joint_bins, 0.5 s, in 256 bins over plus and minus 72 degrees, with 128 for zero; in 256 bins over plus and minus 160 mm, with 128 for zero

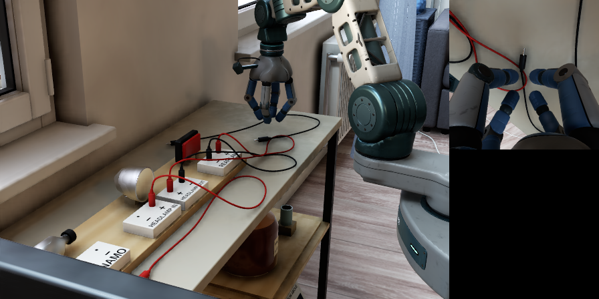R joints 31 31 28 88 0 65 45, 398 -466 72, 0 0 -100, -31 -95 0, 30, tips 0 -24 157, 24 0 158, 0 24 157, -24 0 158. Torso joints 436. Base. Camera 517 1042 576, 0 -93 -37, -100 0 0

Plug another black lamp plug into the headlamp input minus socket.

121 127 137 127 128 120 149 47 128 128 128 128 128 128 128 128 128 128 128 128 128 128 128 128
